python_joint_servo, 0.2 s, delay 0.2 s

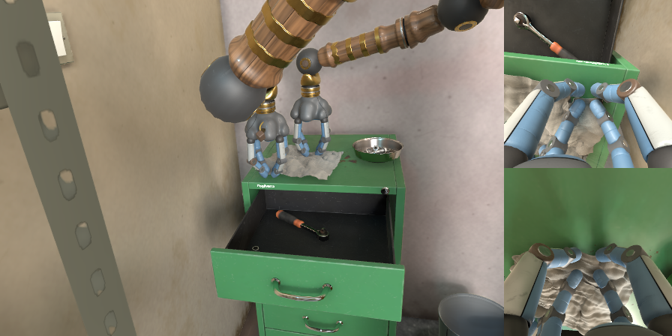R joints 3 61 -77 41 62 -76 -153, 814 3 870, 0 1 -100, -98 -21 0, 36, tips 0 -28 180, 28 2 180, -1 27 180, -28 1 179. L joints 36 49 -79 76 47 -88 -43, 740 197 868, 1 0 -100, -20 98 0, 21, tips 0 20 179, 20 0 178, -1 -20 179, -20 -2 179. Torso joints 503. Camera -195 620 1297, 86 -34 -38, -40 -91 -10
right.servo_j([0.049, 1.067, -1.353, 0.724, 1.078, -1.324, -2.670])
right.gripper.move(0.036)
right.move_thumb(0.000, -0.028, 0.180)
right.move_index(0.028, 0.002, 0.180)
right.move_middle(-0.001, 0.027, 0.180)
right.move_ring(-0.028, 0.001, 0.179)
left.servo_j([0.635, 0.851, -1.375, 1.319, 0.821, -1.535, -0.749])
left.gripper.move(0.021)
left.move_thumb(0.000, 0.020, 0.179)
left.move_index(0.020, 0.000, 0.178)
left.move_middle(-0.001, -0.020, 0.179)
left.move_ring(-0.020, -0.002, 0.179)
torso.move(0.503)

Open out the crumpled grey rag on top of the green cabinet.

right.servo_j([0.047, 1.065, -1.353, 0.709, 1.081, -1.317, -2.716])
right.gripper.move(0.039)
right.move_thumb(0.000, -0.029, 0.180)
right.move_index(0.028, -0.001, 0.180)
right.move_middle(0.001, 0.030, 0.181)
right.move_ring(-0.025, 0.000, 0.179)
left.servo_j([0.647, 0.839, -1.376, 1.328, 0.813, -1.547, -0.719])
left.gripper.move(0.022)
left.move_middle(0.001, -0.021, 0.180)
left.move_ring(-0.024, 0.002, 0.181)
